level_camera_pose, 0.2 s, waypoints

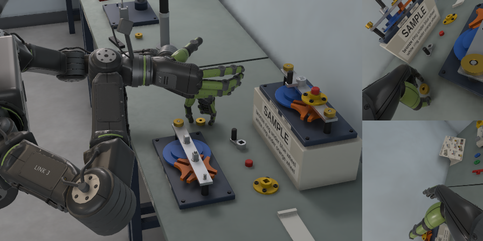R 66 544 1072, 75 -4 66, 65 21 -73, 96, tips 15 -12 123, 21 106 124, 4 106 125, -13 107 122, -28 104 102. L 49 1010 1559, 0 100 0, -97 0 25, 28, tips 15 -17 125, 15 -77 125, 6 -43 74, -10 -40 66, -21 -39 60. Base. Camera 1027, -1 54 84, 100 1 0
R516636518575496566565521427096t500500500i500500500m500500500r500500500l500500500 L512753640500600500403500525028t500500500i500500500m500500500r500500500l500500500 B500500500

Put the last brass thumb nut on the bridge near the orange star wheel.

R517636518 L512753640500600500403500525020t500494500i500505500m501500500
